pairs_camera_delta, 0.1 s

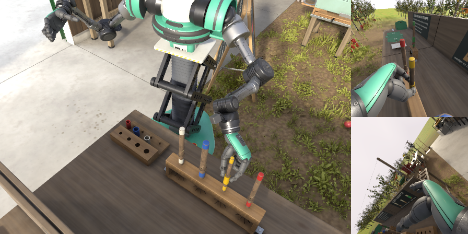R -428 -346 1051, 66 52 -54, -75 54 -39, 96, tips 15 -12 123, 21 106 124, 4 106 125, -13 107 122, -28 104 102. L 166 184 875, -34 89 31, -79 -45 41, 6, tips 16 -33 124, 15 -63 126, 6 -44 70, -10 -41 62, -21 -40 56. Base. Camera 953, 0 -69 -73

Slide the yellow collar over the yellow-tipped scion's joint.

R: position x=+0 y=+0 z=+0 | L: position x=+3 y=-4 z=-1 grip=+2 thumb thumb_x=+0 thumb_y=+1 thumb_z=+0 index index_x=+0 index_y=-1 index_z=+0 middle middle_x=+0 middle_y=+0 middle_z=+0 ring ring_x=+0 ring_y=+0 ring_z=+0 little little_x=+1 little_y=+0 little_z=+0 | base forward=+0 left=+0 turn_left=+0.0
